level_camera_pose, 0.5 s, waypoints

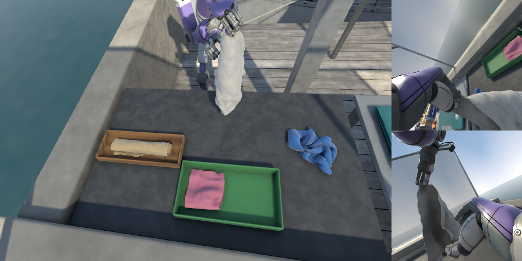R 57 611 779, 48 27 -83, -71 -44 -55, 59, tips 15 10 124, 21 84 125, 4 84 125, -13 85 121. L 79 414 635, 52 85 -3, -24 18 95, 0, tips 15 -41 124, 22 -50 126, 3 -46 125, -13 -47 122. Base. Camera 1647, -9 85 52, 99 11 0
R514653445548527417429456445059t500500500i500500500m500500500r500500500 L520604409552585497476518595000t500500500i500500500m500500500r500500500 B500500500

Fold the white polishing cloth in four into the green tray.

R514653445548527417429457445059i500499500 Lt503474488i497517492m502508496
